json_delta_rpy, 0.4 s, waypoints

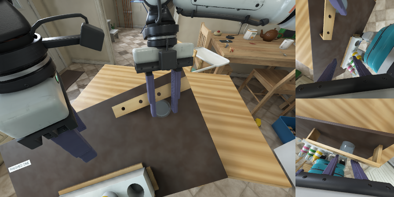R 357 -45 1054, -31 -9 -94, 21 -98 3, 50. L 260 140 1069, 0 -1 -100, -80 -60 1, 66. Base. Head 0 46. Camera 150 1 1310, 70 0 -72, 0 -100 0

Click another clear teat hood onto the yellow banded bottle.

{"right": {"position": {"x": 0.0, "y": -4.9, "z": -8.6}, "rotation": {"roll": 1.3, "pitch": 6.4, "yaw": 7.6}, "grip": 0.31}, "left": {"position": {"x": 0.3, "y": -0.4, "z": -0.2}, "rotation": {"roll": 0.0, "pitch": 0.1, "yaw": 0.0}}}
